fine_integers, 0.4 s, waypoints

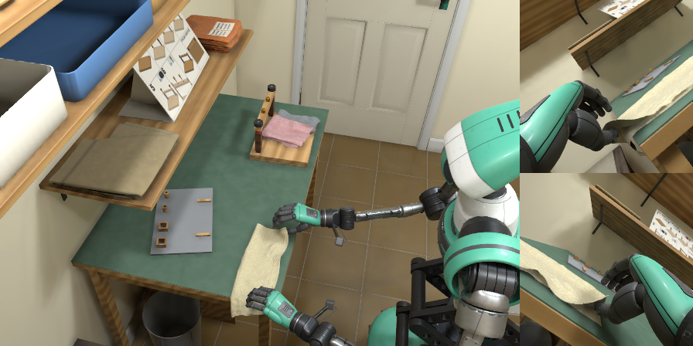R 604 -77 38, 75 16 -64, 63 13 77, 29, tips 15 25 124, 21 69 125, 4 69 125, -12 69 121, -27 71 110. L 606 213 37, 72 -26 -64, -59 24 -77, 29, tips 15 -25 124, 21 -69 125, 4 -69 125, -12 -69 122, -28 -72 109. Base. Camera 411 1000 1286, 18 -72 -67, -97 -24 0
60441,-7708,3829,15400,18992,8941,2944,1491,2462,12431,2060,6901,12496,411,6911,12514,-1238,6900,12147,-2716,7084,10954,60554,21283,3683,-13941,20405,-9399,2905,1517,-2480,12424,2086,-6888,12518,388,-6882,12534,-1203,-6890,12194,-2787,-7182,10894,0,0,0

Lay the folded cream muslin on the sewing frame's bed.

54898,-7689,3873,15394,18988,8944,2935,1528,2401,12462,2057,6908,12494,408,6903,12517,-1235,6907,12144,-2710,7102,10955,55009,21140,3815,-13934,20395,-9409,2922,1517,-2478,12393,2090,-6895,12516,360,-6926,12532,-1200,-6898,12191,-2779,-7190,10891,7,-20,-1
